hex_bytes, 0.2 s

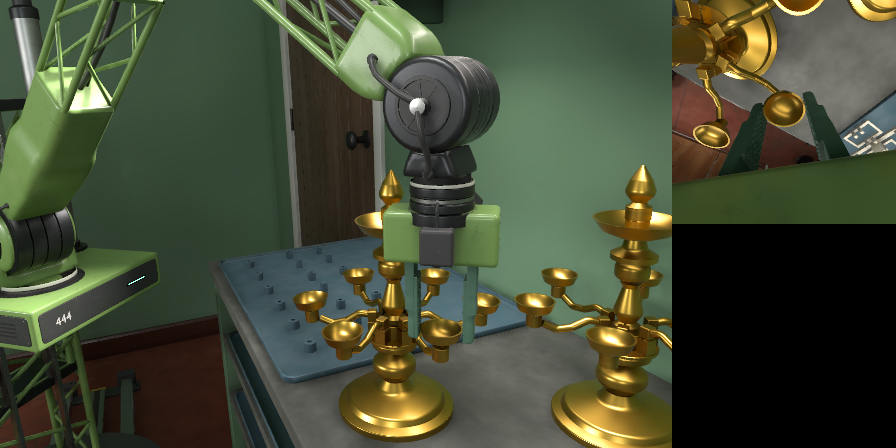R 101 261 506, 0 100 0, 95 0 -31, 45. Base. Camera 1170, -1 25 97, 100 5 0

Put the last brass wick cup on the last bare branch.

80180183A800800800B13800800800
